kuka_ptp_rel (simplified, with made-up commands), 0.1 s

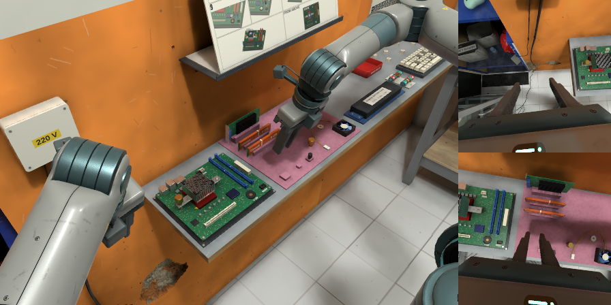R joints 91 31 -94 123 -110 87 93, 561 -90 922, 31 0 -95, 0 -100 0, 25. L joints 90 75 -78 127 -101 87 56, 539 412 1009, 37 2 -93, 8 -100 1, 79. Torso joints 669. Base. Camera 122 486 1533, 56 -50 -66, -68 -73 -2

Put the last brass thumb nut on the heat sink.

R: PTP_REL {A1 1.06, A2 3.46, A3 -0.78, A4 1.24, A5 0.51, A6 -1.14, A7 -2.01}
L: PTP_REL {A1 0.42, A2 -0.08, A3 0.25, A4 -0.15, A5 0.48, A6 0.46, A7 -0.13}
SET_torso({t1 -4.3})
